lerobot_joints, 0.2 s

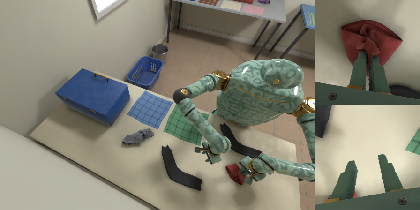R joints 119 35 -104 100 -111 99 -97, 532 -157 114, 0 -1 -100, -76 -64 0, 35. L joints 95 21 -81 97 123 -120 83, 513 60 78, -1 0 -100, -53 -85 1, 7. Torso joints 203. Base. Camera 852 -327 960, -51 -23 -83, -42 91 1
{"right_j1.pos": 118.6, "right_j2.pos": 34.9, "right_j3.pos": -104.3, "right_j4.pos": 100.4, "right_j5.pos": -110.5, "right_j6.pos": 98.9, "right_j7.pos": -97.1, "right_grip.pos": 32, "left_j1.pos": 95.3, "left_j2.pos": 21.4, "left_j3.pos": -80.5, "left_j4.pos": 97.0, "left_j5.pos": 123.1, "left_j6.pos": -119.6, "left_j7.pos": 82.9, "left_grip.pos": 6, "t1.pos": 202.8, "forward.pos": 0.0, "left.pos": 0.0, "turn_left.pos": 0.0}

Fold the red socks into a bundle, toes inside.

{"right_j1.pos": 118.8, "right_j2.pos": 35.1, "right_j3.pos": -104.4, "right_j4.pos": 100.1, "right_j5.pos": -110.5, "right_j6.pos": 99.0, "right_j7.pos": -97.6, "right_grip.pos": 32, "left_j1.pos": 93.1, "left_j2.pos": 19.7, "left_j3.pos": -80.4, "left_j4.pos": 97.0, "left_j5.pos": 120.8, "left_j6.pos": -119.1, "left_j7.pos": 79.7, "left_grip.pos": 4, "t1.pos": 202.7, "forward.pos": 0.0, "left.pos": 0.0, "turn_left.pos": 0.0}
